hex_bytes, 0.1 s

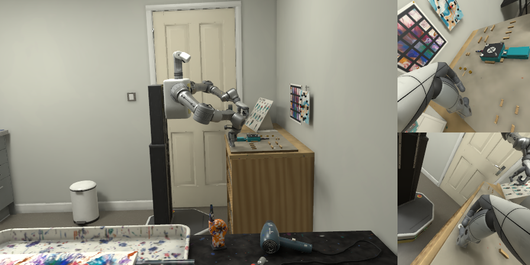R 209 533 2282, -1 100 5, -15 -5 99, 0, tips 18 40 122, 19 63 124, 7 47 71, -11 45 63. L 344 413 2732, 0 100 0, -80 0 60, 6, tips 17 -35 122, 18 -67 124, 6 -47 80, -11 -43 71. Base. Camera 1437, -1 18 98, 100 4 0

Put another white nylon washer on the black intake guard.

7F4811749800800800FFF8017F480680981880C80180D7FE800800800800800800800800800F24800800800800800800800800800800800800800800800
